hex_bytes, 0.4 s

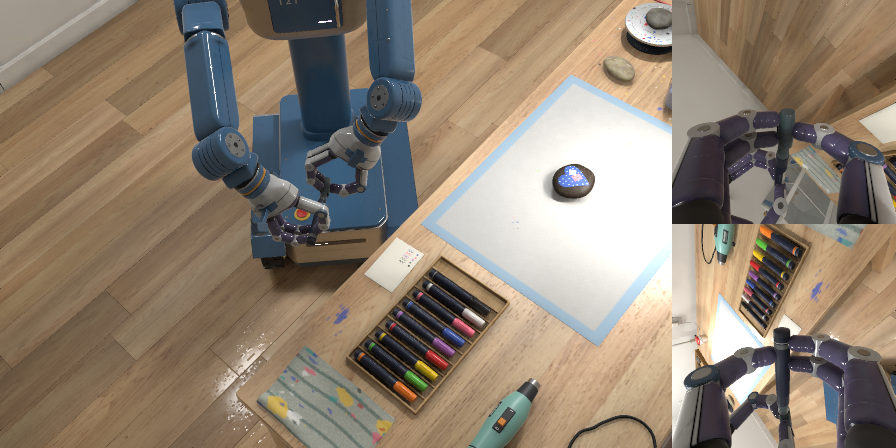R -119 1051 685, 58 79 -18, -80 60 7, 10, tips 0 -15 129, 12 12 131, -12 11 130. L -106 1058 794, -58 80 -15, 81 56 -17, 11, tips 0 16 129, 12 -12 130, -12 -13 131. Camera 1984, -6 83 56, 100 8 0

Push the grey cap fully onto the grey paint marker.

8057FC7FE800800800FFF8008008008008008008008008007F77EA840800800800FFF8008028108008008008008087F2
